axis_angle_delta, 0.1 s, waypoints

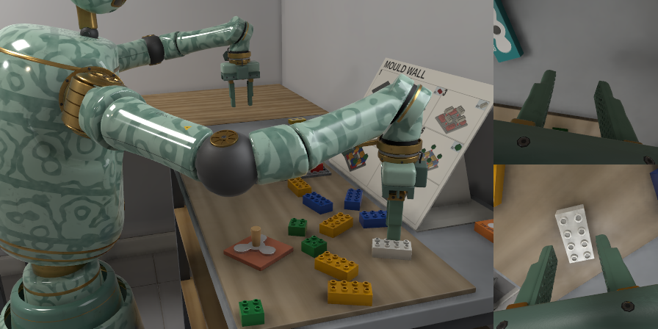R 552 -518 65, 0 0 -100, 55 83 0, 41. L 576 284 112, 0 -1 -100, 99 -14 1, 41. Base. Camera 63 -1149 459, 32 88 -34, 93 -35 -3

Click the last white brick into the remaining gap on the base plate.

right position: 0.0 0.0 -2.0; rotation: -0.19 0.12 0.97 0.4
left position: 0.0 -0.1 0.0; rotation: 0.90 0.40 0.15 0.9
base: 0.0 0.0 0.0
